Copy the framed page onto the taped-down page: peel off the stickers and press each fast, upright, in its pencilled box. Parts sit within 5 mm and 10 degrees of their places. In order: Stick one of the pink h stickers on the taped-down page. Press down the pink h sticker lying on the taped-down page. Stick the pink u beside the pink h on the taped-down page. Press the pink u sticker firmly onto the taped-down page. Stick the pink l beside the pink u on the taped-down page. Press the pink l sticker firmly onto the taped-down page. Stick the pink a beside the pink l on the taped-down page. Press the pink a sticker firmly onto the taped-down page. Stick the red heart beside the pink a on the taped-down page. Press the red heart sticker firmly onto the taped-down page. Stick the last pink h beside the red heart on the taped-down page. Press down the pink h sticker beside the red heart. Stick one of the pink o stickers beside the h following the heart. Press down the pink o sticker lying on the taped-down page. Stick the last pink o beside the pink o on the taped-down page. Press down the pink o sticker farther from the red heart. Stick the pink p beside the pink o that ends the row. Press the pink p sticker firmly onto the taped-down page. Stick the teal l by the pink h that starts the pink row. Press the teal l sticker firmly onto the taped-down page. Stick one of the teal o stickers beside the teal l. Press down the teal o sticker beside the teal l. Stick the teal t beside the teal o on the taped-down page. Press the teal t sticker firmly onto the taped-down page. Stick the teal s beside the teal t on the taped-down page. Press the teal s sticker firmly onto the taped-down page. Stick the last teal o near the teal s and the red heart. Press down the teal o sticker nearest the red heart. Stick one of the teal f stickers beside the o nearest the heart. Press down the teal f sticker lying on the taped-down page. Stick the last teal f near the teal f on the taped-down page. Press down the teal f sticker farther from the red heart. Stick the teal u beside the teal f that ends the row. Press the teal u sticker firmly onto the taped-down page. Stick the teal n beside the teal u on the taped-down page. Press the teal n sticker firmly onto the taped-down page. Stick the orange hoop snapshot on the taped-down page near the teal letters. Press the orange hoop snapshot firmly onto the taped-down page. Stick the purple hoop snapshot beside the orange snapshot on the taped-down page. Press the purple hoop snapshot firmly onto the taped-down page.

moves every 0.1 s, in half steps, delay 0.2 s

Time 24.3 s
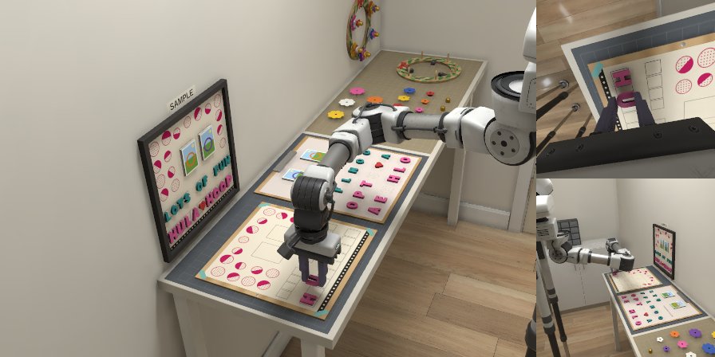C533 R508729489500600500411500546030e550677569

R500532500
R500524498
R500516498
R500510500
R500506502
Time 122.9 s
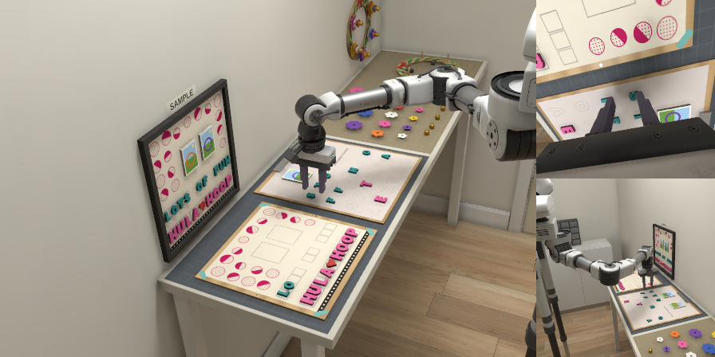C533 R513727578500600499411500546038e601668597

R512506551
R506504525
hold
hold
hold
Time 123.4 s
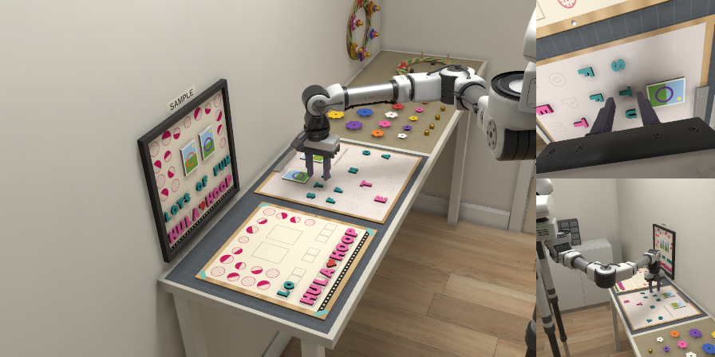C533 R517729593500600500411500546038e607668597

hold
R500516500
R500530500
R500534500
R498526500
R500516500
R500510500
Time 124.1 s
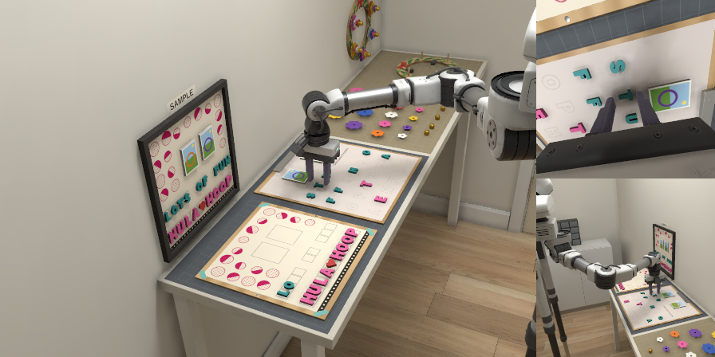C533 R517733593500600500411500546038e607670597

hold
hold
R500500500500500500480
hold
hold
hold
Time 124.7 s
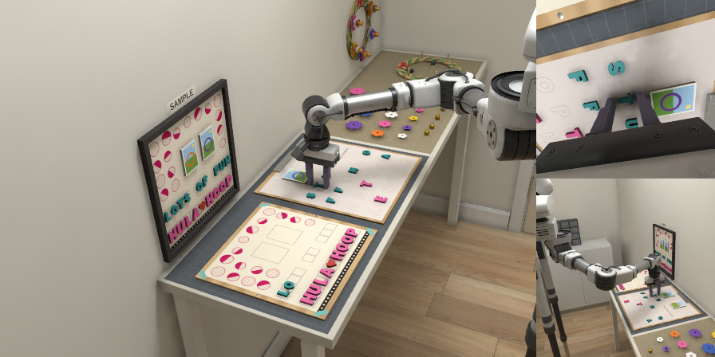C533 R516736593500600500411500546038e607672597

hold
hold
R500498500
R500488500500500500493
R500478498500500500504
